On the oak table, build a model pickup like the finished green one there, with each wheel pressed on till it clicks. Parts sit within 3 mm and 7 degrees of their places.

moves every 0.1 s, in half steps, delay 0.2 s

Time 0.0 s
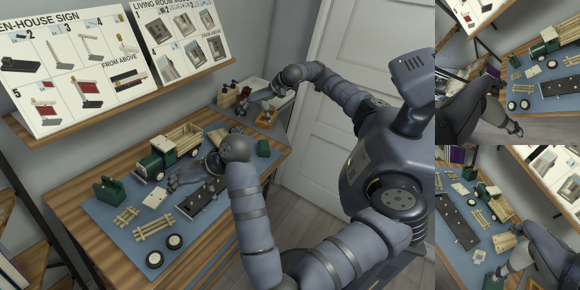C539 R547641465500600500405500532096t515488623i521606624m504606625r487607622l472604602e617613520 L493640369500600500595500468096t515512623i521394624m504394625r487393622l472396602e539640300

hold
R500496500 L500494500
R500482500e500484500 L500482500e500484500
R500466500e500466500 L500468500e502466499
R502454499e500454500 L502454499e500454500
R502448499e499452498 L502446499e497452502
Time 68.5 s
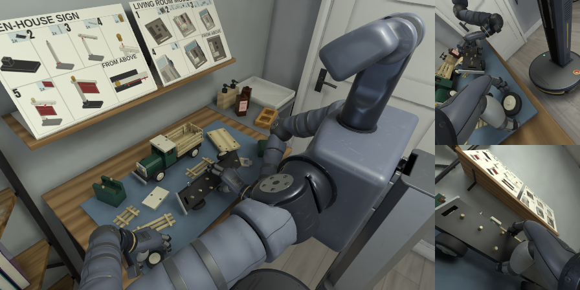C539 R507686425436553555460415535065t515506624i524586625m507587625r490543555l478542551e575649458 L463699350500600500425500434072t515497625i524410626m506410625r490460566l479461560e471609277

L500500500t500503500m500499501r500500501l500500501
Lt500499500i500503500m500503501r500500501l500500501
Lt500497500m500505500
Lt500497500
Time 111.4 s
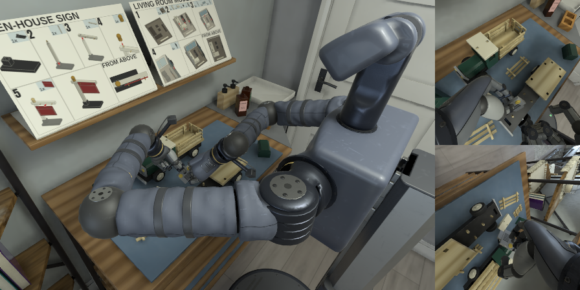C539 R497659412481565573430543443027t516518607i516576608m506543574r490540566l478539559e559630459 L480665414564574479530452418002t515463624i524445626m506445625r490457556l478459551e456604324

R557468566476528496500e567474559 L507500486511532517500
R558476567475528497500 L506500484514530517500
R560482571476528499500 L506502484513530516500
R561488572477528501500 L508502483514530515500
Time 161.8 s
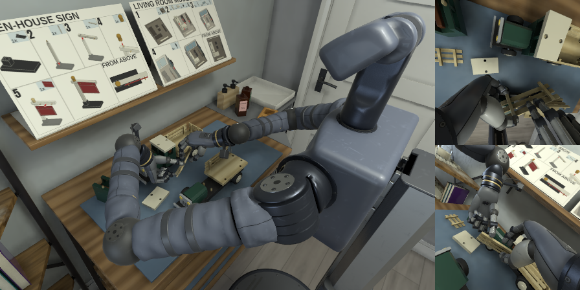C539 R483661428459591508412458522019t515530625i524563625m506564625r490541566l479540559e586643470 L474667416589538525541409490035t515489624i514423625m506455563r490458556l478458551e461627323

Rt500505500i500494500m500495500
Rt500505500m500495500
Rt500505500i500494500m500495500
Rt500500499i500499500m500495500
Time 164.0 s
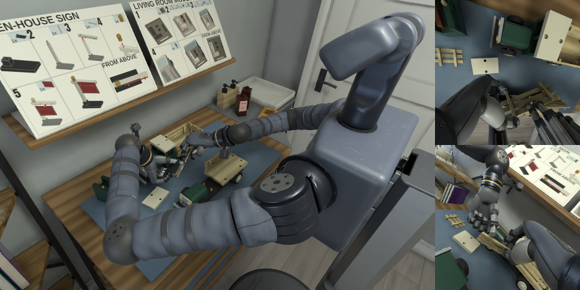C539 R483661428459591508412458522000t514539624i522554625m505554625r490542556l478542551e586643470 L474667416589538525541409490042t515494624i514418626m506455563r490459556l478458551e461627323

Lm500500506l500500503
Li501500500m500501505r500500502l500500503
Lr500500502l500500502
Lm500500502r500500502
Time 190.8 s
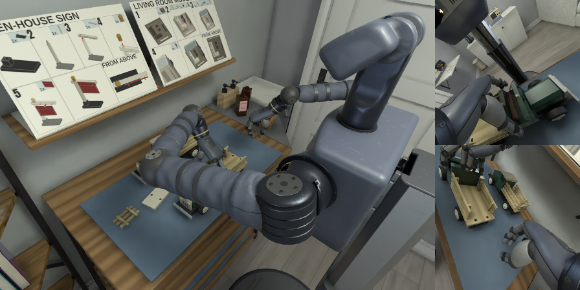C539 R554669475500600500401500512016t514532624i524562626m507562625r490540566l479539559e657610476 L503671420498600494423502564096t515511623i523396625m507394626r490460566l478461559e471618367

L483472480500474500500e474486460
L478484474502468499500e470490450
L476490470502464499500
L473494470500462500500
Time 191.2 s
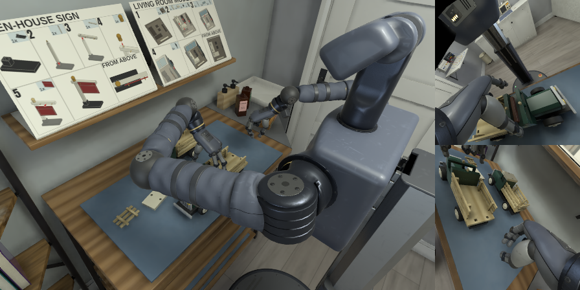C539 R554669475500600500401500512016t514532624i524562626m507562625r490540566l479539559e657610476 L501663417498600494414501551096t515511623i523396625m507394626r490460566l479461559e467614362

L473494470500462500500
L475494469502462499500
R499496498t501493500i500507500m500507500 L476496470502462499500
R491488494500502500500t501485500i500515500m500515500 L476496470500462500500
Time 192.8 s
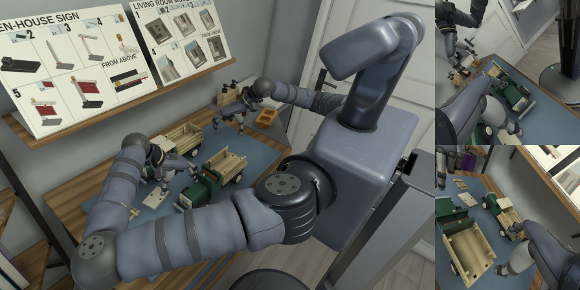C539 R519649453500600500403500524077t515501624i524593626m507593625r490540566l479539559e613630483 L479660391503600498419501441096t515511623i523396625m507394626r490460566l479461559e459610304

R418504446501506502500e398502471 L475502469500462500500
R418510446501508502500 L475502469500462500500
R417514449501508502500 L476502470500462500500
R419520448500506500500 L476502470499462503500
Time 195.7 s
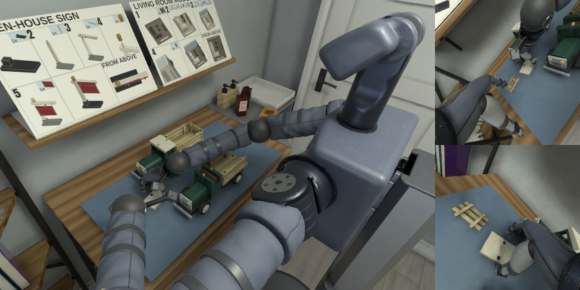C539 R453695412499600500411499546077t515501625i524593626m507593625r490540566l479539559e547636437 L452665359500600501547500412096t515511623i523396625m507394626r490460566l479461559e482596262

R502510499t500503500i500498500m500497500
Rt500504500i500498500m500498500
Rt500509500i500495500m500495500r500500498l500501498
Rt501515500i500492500m499492500r500500497l501500497
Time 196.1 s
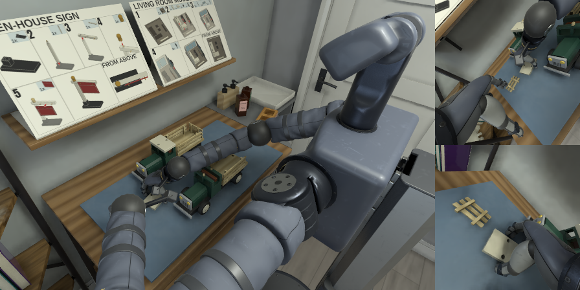C539 R453699412499600500411499546073t515504624i524591626m507591625r490540566l479539559e547637436 L452665359500600501547501412096t515511623i523396625m507394626r490460566l479461559e482596262

Rt501515499i500492500m500492499
Rt501513499i500492500m500491499r500500497l501500497
Rt500512499i499492500m500491499r500500497
Ri499491499m500491499l500500498
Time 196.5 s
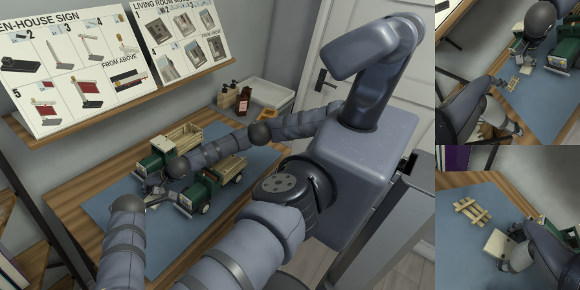C539 R453699411499600500411499546057t515513625i524585626m506585625r490540563l479539557e547637436 L452665359500600501547501412096t515511623i523396625m507394626r490460566l479461559e482596262

Rt500513498r500500497l500500498
R500502500l500500498
Ri500494500r500501497l500501498
hold
R500500500
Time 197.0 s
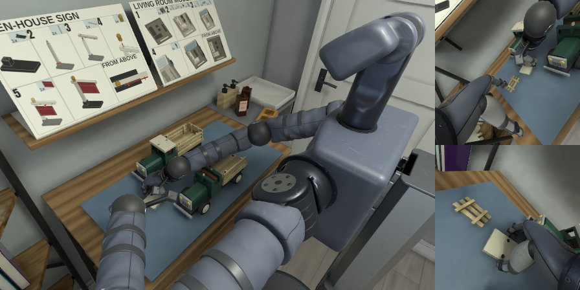C539 R453699412499600500411499546055t515512624i523582625m507583625r490540559l479539554e547637436 L452665359500600501547500412096t515511623i523396625m507394626r490460566l479461559e482596262

R500496500r500501498l500501499
R500492500
R500480500
R501468502t501515499r500502499l500501499
R503452501500494500500e498478523
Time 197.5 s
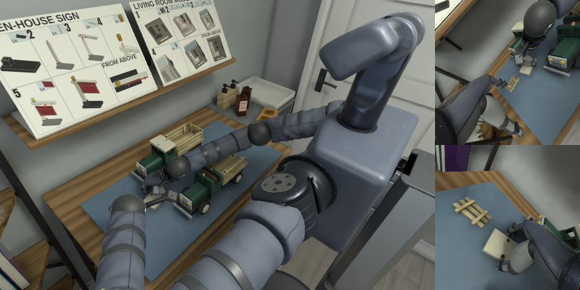C539 R453699412499600500411499546055t515512624i524583626m507583625r490541557l478541552e547637436 L452665359500600501547500412096t515511623i523396625m507394626r490460566l479461559e482596262

R506444501500486500500e500472533
R508436502500478500500e504466543
R511434502500472500500e505452552
R516432502499468498500e508450552
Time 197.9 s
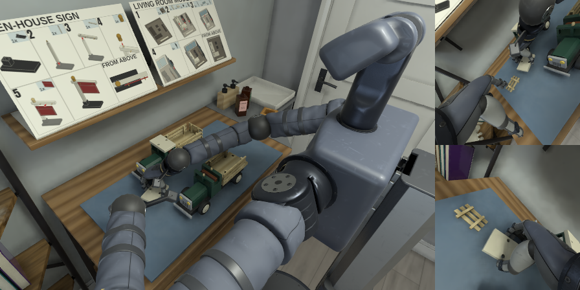C539 R453689412499600500409499542055t515512624i524583626m507583625r490543556l478542551e547633441 L452665359500600501547501412096t515511623i523396625m507394626r490460566l479461559e482596262

R519434504499466498500e513458549
R524436504499464498500
R529438505500464500500
R534440504500464500500
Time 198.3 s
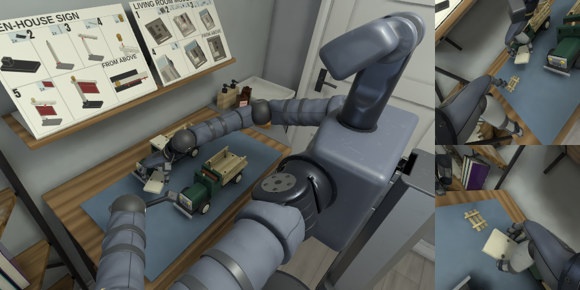C539 R456675412499600500402499520055t515513625i524583626m507583625r490543556l478542551e549624452 L452665359500600501547500412096t515511623i523396625m507394626r490460566l479461559e482596262

R539444506499466498500
R545450507499466498500
R550456508499464498500
R555462507499464498500
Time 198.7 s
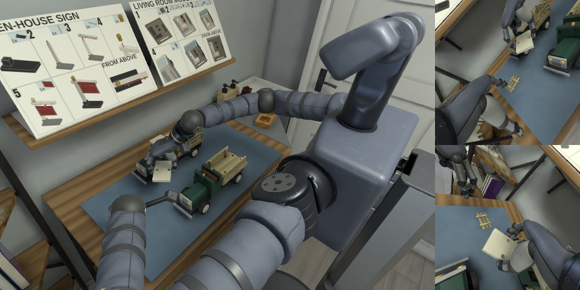C539 R464662413500600500400500493055t515513625i524583626m507583625r490543556l478542551e555618461 L452665359500600501547500412096t515511623i523396625m507394626r490460566l479461559e482596262

R560470509499466498500
R563480509499466498500e546504534
R566486510500464500500
R566496510502464499500
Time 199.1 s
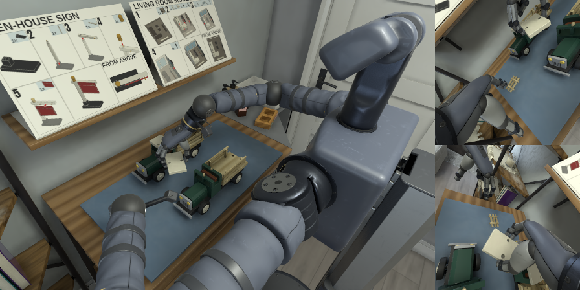C539 R476654415500600500406500467055t515513625i524583626m507583625r490543556l478542551e563614470 L452665359500600501547501412096t515511623i523396625m507394626r490460566l479461559e482596262

R566504510501466497500
R565516508499466498500
R559524507499466498500
R549530506499470498500
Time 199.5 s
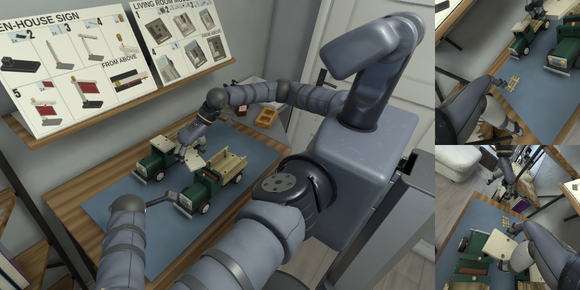C539 R490652417500600501417501444055t515513625i524583626m507583625r490543556l478542551e573616477 L452665359500600501547501412096t515511623i523396625m507394626r490460566l479461559e482596262

R538534507499476498500
R522536505502486499500
R510532501502492499500
R504526500
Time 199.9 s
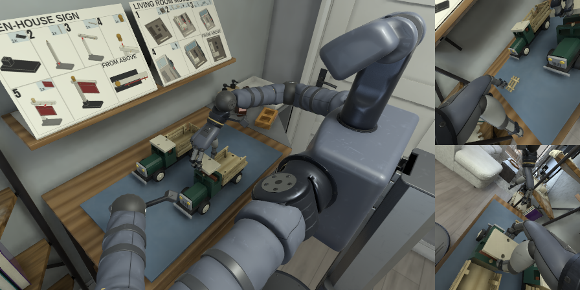C539 R501659418501600500432500427055t515513625i524583626m507583625r490543556l478542551e582620480 L452665359500600501547500412096t515511623i523396625m507394626r490460566l479461559e482596262

R502518499
hold
hold
hold
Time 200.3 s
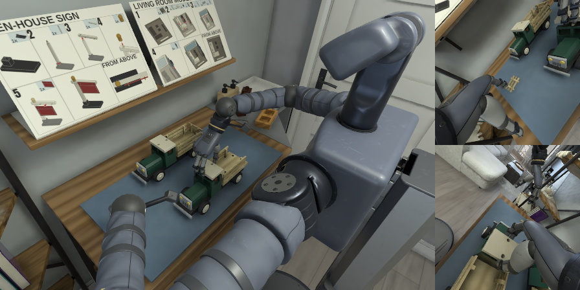C539 R502664419501600501435501424055t515513625i524583626m507583625r490543556l478542551e583623479 L452665359500600501547500412096t515511623i523396625m507394626r490460566l479461559e482596262

hold
R500500500
R500504500
R500506500
R500506500500502500500
R501506502
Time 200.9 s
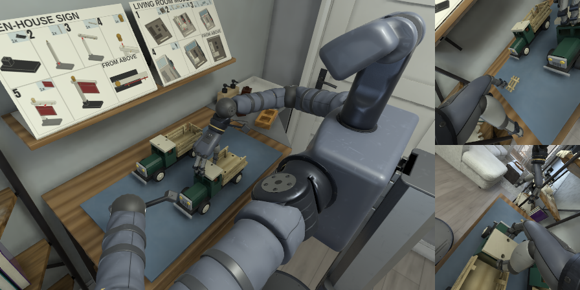C539 R502665419501600501435501424055t515513625i524583626m507583625r490543556l478542551e583623479 L452665359500600501547500412096t515511623i523396625m507394626r490460566l479461559e482596262

R501508502
R500508500
R500506500
R500506500
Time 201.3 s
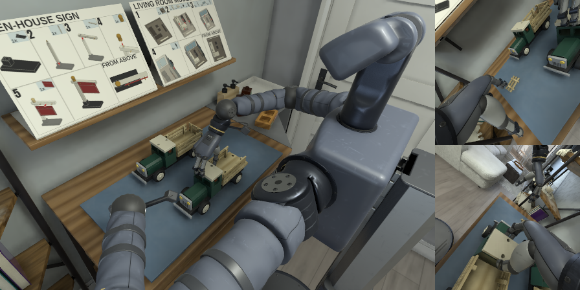C539 R502667419501600501434501425055t515513625i524583626m507583625r490543556l478542551e583624479 L452665359500600501547500412096t515511623i523396625m507394626r490460566l479461559e482596262

R500508500
R500508500
hold
hold
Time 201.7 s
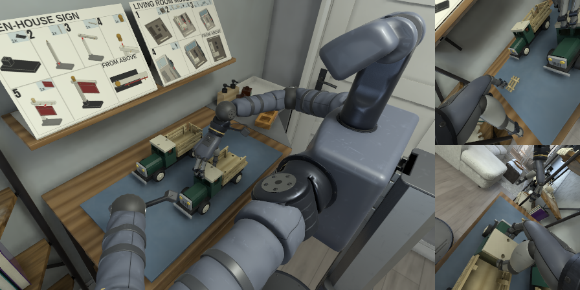C539 R502668419501600501434501425055t515512625i524583626m507583625r490543556l478542551e583625479 L452665359500600501547500412096t515511623i523396625m507394626r490460566l479461559e482596262

R500504500500500500500t501511499i500495500m499495500
Rt500504500i500498500m500498500
Rt500499500i500501500m500501500
R500502500500500500500t500498500i500502500m500502500
Rt500497500i500504500m500503500
Rt500496500i500505500m500504500
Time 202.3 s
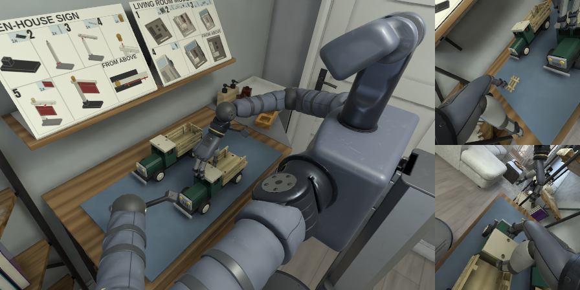C539 R502669419501600501434501425058t515511625i524584626m506584625r490543556l478542551e584625479 L452665359500600501547501412096t515511623i523396625m507394626r490460566l479461559e482596262

Rt500493500m500505500r500498504l501498504
Rt500495500i500503500l500499503
Rr500498507l501498506
Rl500499503
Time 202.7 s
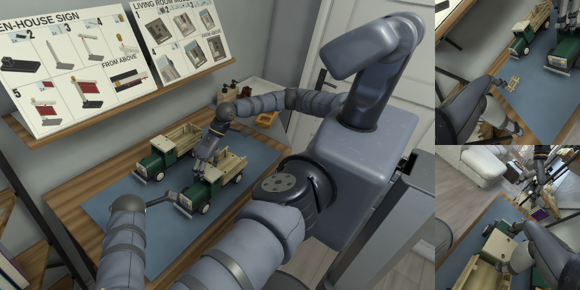C539 R502669419501600501434501425068t515505625i524589626m506588625r490542558l478541553e584625479 L452665359500600501547500412096t515511623i523396625m507394626r490460566l479461559e482596262

Rl500500503
Rr500500502l500500502
Rr500500502l501499502
Rl501499502
Rr500500502
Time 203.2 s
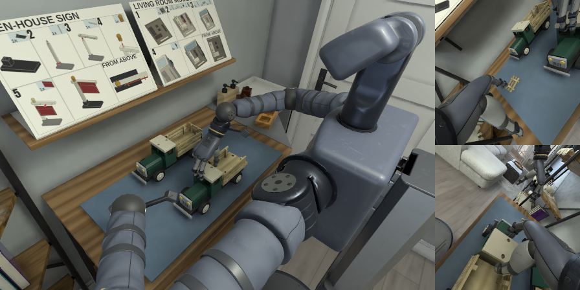C539 R502669419501600501434501425071t515504625i524590626m506590625r490541564l478539558e584625479 L452665359500600501547500412096t515511623i523396625m507394626r490460566l479461559e482596262

hold
Li499498499m499507500
Lt500501500i497498499m498531494
Li494498499m498554474
Li494497499m500551456
Li495497499m503531459
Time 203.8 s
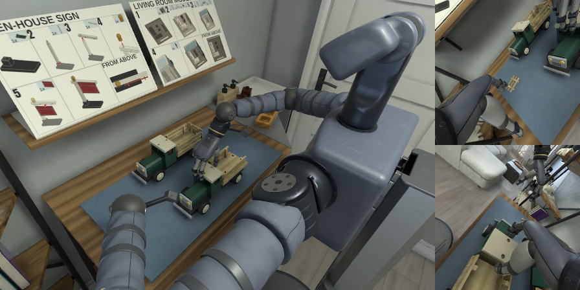C539 R502669419501600501434501425071t515504625i524590626m506590625r490541566l479539559e584625479 L452665359500600501547500412091t515512623i521397625m505414624r490460566l479461559e482596262

hold
hold
Lm500501494
hold
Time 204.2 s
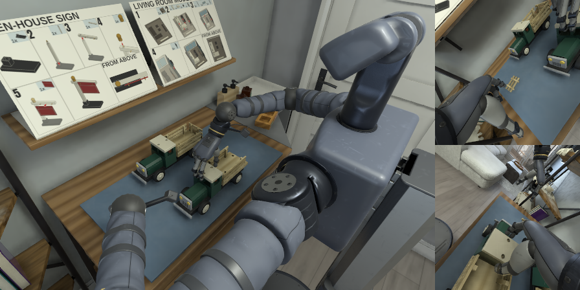C539 R502669419501600501434501425071t515504625i524590626m506590625r490541566l479539559e584625479 L452665359500600501547500412071t515512623i515395624m506456579r490460566l479461559e482596262

hold
hold
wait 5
R503494501 L497502509498498501500t500497501i500508502
R503486501 L490506521498494501500t500489502i500511502
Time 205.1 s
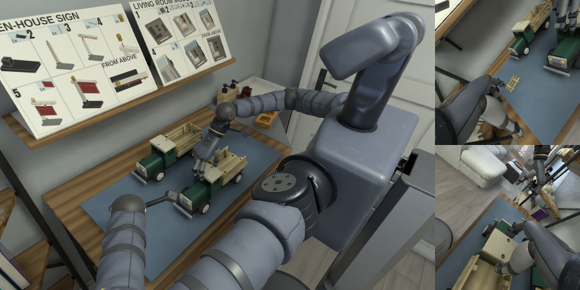C539 R502669419501600501434501425071t515504625i524590626m506590625r490541566l479539559e584625479 L452665359500600501547500412071t515512623i515394624m506457574r490460566l479461559e482596262

R501470502 L482514538500486500500t500489501
R500454504499502498500t500503500i500497500m500496500 L474522552500482500500t500489500i500505500
R503436515495504496500t500511500i500489500m500488500e500466512 L471530562500478500500t500497500i500504500
R508424523488506493500m500488500e511462517 L469536566500476500500t500499500i500501500
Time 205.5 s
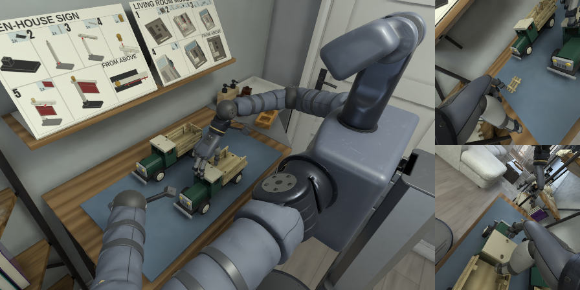C539 R502665419501600501434501425071t515504625i524590626m506590625r490541566l479539559e584623479 L450667363500600500552500414058t515503625i515405626m506457574r490460566l479461559e478598266

R513420539482508490500t500510500i500489500m500488500 L470542567500474500500t500492501i500509501m500500499r500500499e455540574
R520424554476506489500t500510500i500488500m500488500 L470546564501474502500t500497500i500501500m500499500r500501500e461536575
R523432569473506491500t500510500i500487500m500489500 L471550562501474502500t500490500i500510500m500500499r500500499l500500499
R524444577470504493500t500510500i500494500m500495500 L474554560500476500500t500502499i500497499m500500501r499500500l500500501
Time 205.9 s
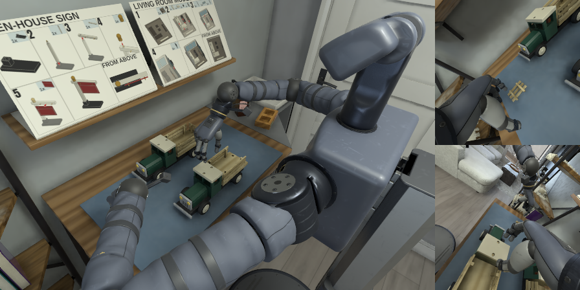C539 R504650423505600493431498428049t515514625i524579626m506577625r490541566l479539559e586616482 L443675377501600500566499425051t515499625i515408626m506457574r490460566l479461559e468607280

R522458581466502496500t500500499i500498500 L477552553498478501500r500499500
R521470584464502499500t500504499i499496499m500496499r500500499 L479546545499480503500l500500501
R517482585463500502500t499503500i500497500m500498500r499500500 L485534531501484502500
R512492581464500504500t500504499i500497499m500498499 L490522518500490500500
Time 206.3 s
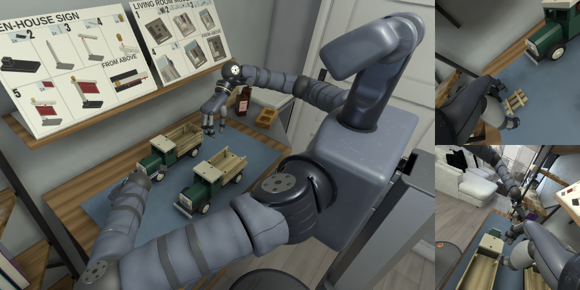C539 R509637439509595470428486432029t516524625i524568626m506568625r490541566l479539559e595616485 L437686390501600500578499438046t516495624i515411625m506457574r490460566l479461560e462616296

R504502576466500506500t500509498i500496499m500497499r500500498l500501498 L495510508r500501500
R495510570467500507500t500501500i500499500m500499500r500500501l500500501
R483520559468500509500t500504500i499498500m500498500r500500499l500500499
R473528546467500512500t500497502i500503501m500502501r500500501l500500501
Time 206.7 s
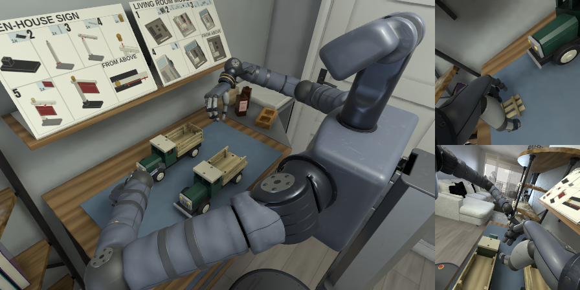C539 R511634456506584446429465439022t515528623i524564625m506565624r490540565l479539559e599621485 L434691395500600500583500445049t515497624i515409625m506457574r490459566l479461560e461621303

R464534533468502513500e447522477
R459534517468502513500r500500501
R457534504471502514500
R461530494475504514500
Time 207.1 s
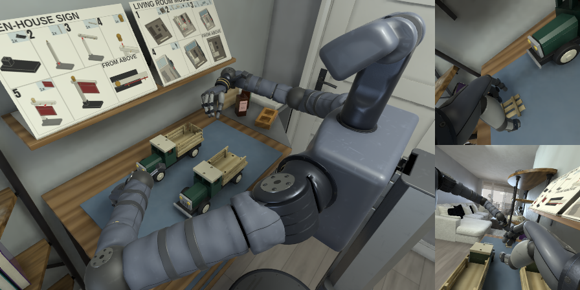C539 R506639466499568426433445451022t515528625i523565625m506565625r490540565l478539559e590627480 L434691395500600500583500444049t515497624i515409625m506457574r490460566l479461560e462621303

R471522492482504509500
R482514495487502506500 L500498500
hold
hold
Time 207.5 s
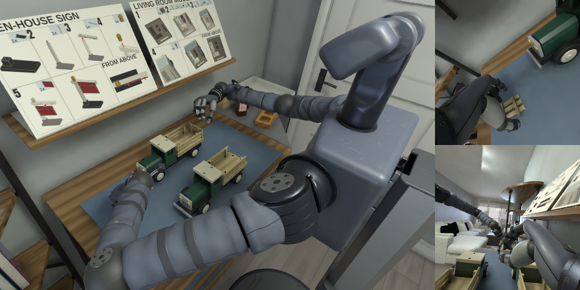C539 R497645465492552415438431464024t515527625i524566626m506566625r490540566l478539559e578631473 L434691394500600500583500444049t515497624i515409625m506457574r490460566l479461560e462621303

hold
hold
R499500498
R498500501
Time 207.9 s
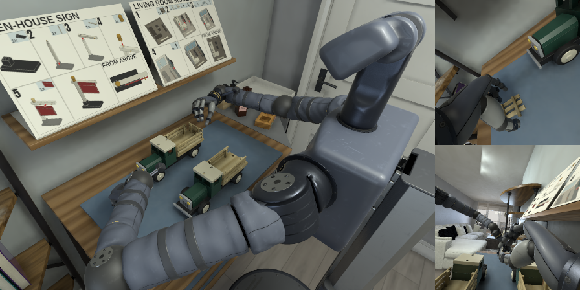C539 R496645465491549414438429466024t515527625i524566626m506566625r490540566l478539559e576631472 L434691395500600500583500444049t515497624i515409625m506457574r490460566l479461560e462620303

hold
hold
hold
L500504500
L500510500
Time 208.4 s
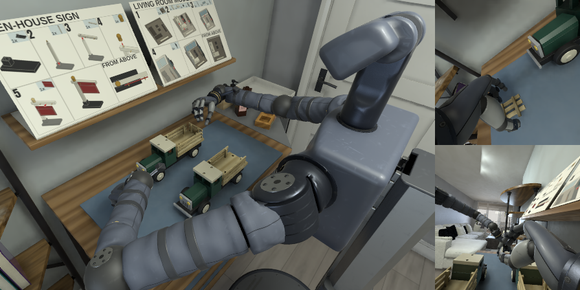C539 R496645465491550414438429466024t515527625i524566626m506566625r490540566l478539559e576631472 L434691395500600500583500444049t515497624i515409625m506457574r490460566l479461560e462620303

L502520499
L502528499501498502500
L500530500
L500526500t500498500i500501500
